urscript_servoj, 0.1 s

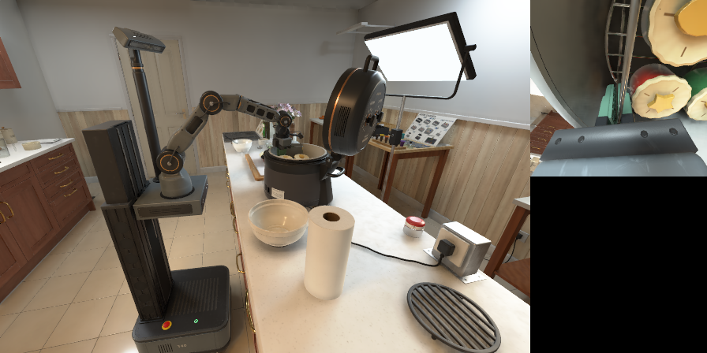R joints -5 34 77 9 69 -18, 587 75 191, -1 14 -99, 34 -93 -13, 4. Torso joints 568. Base. Camera 355 -1008 545, 12 91 -40, 99 -14 -1
servoj([-0.0917, 0.5849, 1.3490, 0.1500, 1.2087, -0.3140])
rq_move(244)
set_torso([0.568])
set_base([0.000, 0.000, 0.0000])

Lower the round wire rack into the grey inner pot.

servoj([-0.1017, 0.5748, 1.3648, 0.1222, 1.1852, -0.2966])
rq_move(255)
set_base([0.000, 0.000, 0.0003])
